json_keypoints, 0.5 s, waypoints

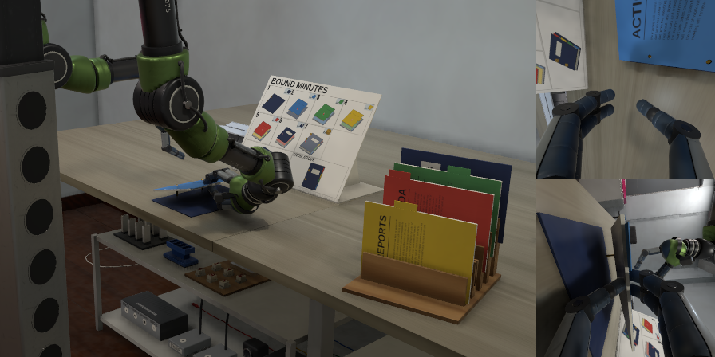R 458 -109 58, 33 94 -4, 1 3 100, 0, tips 0 -7 144, 12 8 146, -12 8 146. L 583 49 103, 47 -17 -87, -82 29 -50, 29, tips 0 24 145, 12 -23 147, -12 -23 147. Base. Camera -968 -1007 565, 85 44 -28, 47 -88 2
{"right": {"points": [418.6, -222.2, 62.7, 457.9, -109.2, 48.4, 458.1, -108.6, 68.4], "thumb": [0.0, -7.0, 143.8], "index": [11.5, 8.4, 146.2], "middle": [-11.5, 8.1, 146.2]}, "left": {"points": [527.1, 69.8, 207.5, 563.0, 56.4, 91.1, 603.3, 41.8, 115.8], "thumb": [0.0, 23.7, 145.3], "index": [11.5, -22.9, 146.7], "middle": [-11.5, -22.9, 146.7]}, "base": [0.0, 0.0, 0.000]}

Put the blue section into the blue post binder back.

{"right": {"points": [421.0, -214.9, 81.5, 457.0, -111.3, 31.8, 459.2, -105.0, 50.6], "thumb": [0.0, 16.3, 131.6], "index": [11.5, -19.2, 128.5], "middle": [-11.5, -18.7, 130.2]}, "left": {"points": [526.9, 69.5, 207.6, 562.8, 56.3, 91.2, 603.3, 41.6, 115.9], "thumb": [0.0, 23.9, 145.4], "index": [11.5, -22.3, 146.2], "middle": [-11.5, -22.3, 146.2]}}
